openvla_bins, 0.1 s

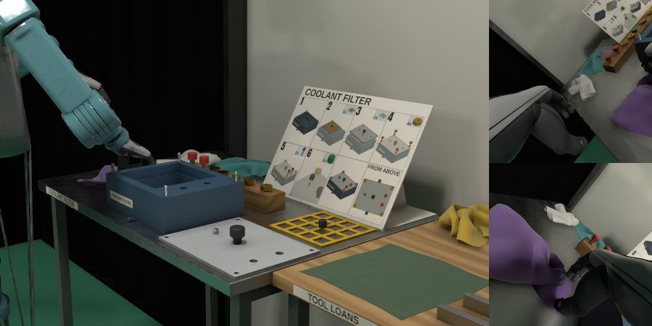R -281 59 1806, 2 97 26, 75 -18 64, 45, tips 15 17 124, 21 77 125, 4 77 125. L -439 -137 1985, 5 96 27, -89 17 -43, 52, tips 15 -14 125, 21 -80 125, 4 -81 125. Base. Camera 511, 0 -97 -24

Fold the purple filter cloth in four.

128 130 129 128 128 128 121 128 128 128 128 128 128 128 128 128 128 128 128 128 128 128 138 128 128 128 128 128 128 128 128 128 128 128 128
